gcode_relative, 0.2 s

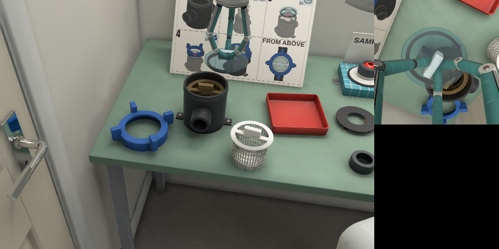R 731 -69 980, 0 0 -100, -87 49 0, 7, tips 0 -16 198, 4 5 196, -5 5 196. Camera -50 334 1518, 70 -26 -67, -34 -94 1

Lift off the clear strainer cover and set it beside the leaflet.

G91 G1 X17.5 Y-37.2 Z-14.4 A0.0 B0.0 C0.0 S16.1
M100 (middle) -0.9 -1.2 1.0
